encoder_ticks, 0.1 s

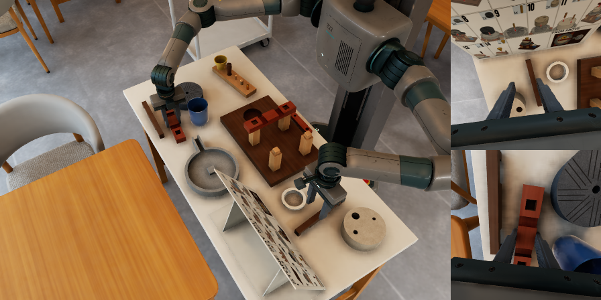R joints 86 33 -96 74 -91 80 -42, 721 -252 18, 0 -1 -100, -99 12 0, 40. L joints 110 68 -105 110 -82 91 -139, 528 430 177, 0 0 -100, 0 -100 0, 51. Torso joints 613. Base. Camera 1015 804 1258, -27 -53 -81, -87 49 -4
3022,2423,950,2888,1008,2964,1571,40,3304,2827,855,3304,1117,3085,467,51,613,0,0,2048

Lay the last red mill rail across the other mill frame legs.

3063,2429,963,2906,1029,3006,1580,29,3304,2827,855,3305,1117,3085,467,51,613,0,0,2048
